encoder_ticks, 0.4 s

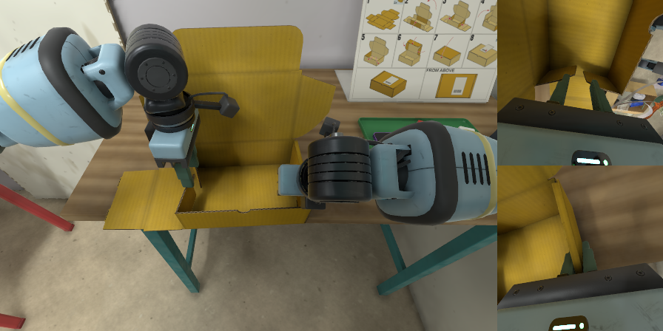R joints 106 34 -84 126 48 -94 90, 486 -105 853, 50 0 -86, -2 -100 -2, 11. L joints 114 30 -77 104 88 -100 -19, 488 110 901, -2 -1 -100, -100 4 2, 39. Torso joints 354. Base. Head 0 50. Camera 208 0 1251, 64 0 -77, 0 -100 0
3252,2433,1087,3477,2595,974,3069,11,3345,2389,1166,3227,3048,911,1829,39,354,0,0,2048,2047,2617

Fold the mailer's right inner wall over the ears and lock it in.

3244,2432,1078,3466,2581,969,3072,8,3334,2390,1155,3224,3038,914,1828,42,354,0,0,2048,2046,2617
